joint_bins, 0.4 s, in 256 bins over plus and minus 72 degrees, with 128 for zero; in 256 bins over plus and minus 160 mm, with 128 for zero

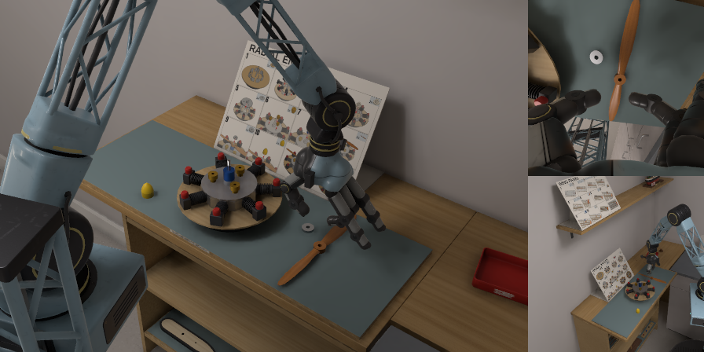R joints 23 28 -21 119 17 36 49, 486 -359 993, 0 0 -100, -24 -97 0, 43, tips 0 -36 160, 30 125 157, 0 30 160, -30 119 162. Torso joints 560. Base. Camera -526 -553 1844, 77 24 -59, 31 -95 1

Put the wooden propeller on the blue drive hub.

130 134 129 128 134 123 132 69 128 128 127 128 128 129 128 128 128 128 128 127 128 128 128 128
